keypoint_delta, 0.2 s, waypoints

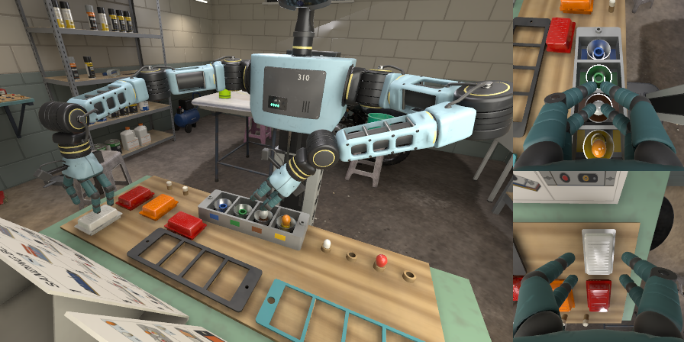R -416 380 525, 0 100 0, -91 0 42, 63, tips 19 -40 131, 19 40 131, -19 40 131, -19 -40 131. L 26 370 538, -57 79 23, 38 0 92, 3, tips 19 10 131, 19 -10 131, -19 -11 131, -19 11 131. Base. Camera 464, 2 47 89, 100 -4 0

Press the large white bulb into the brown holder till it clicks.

R500500500504500498496500502t500500500i500500500m500500500r500500500 L501504500501501503497501495t500501500i500500500m500501500r500499500 B500500500
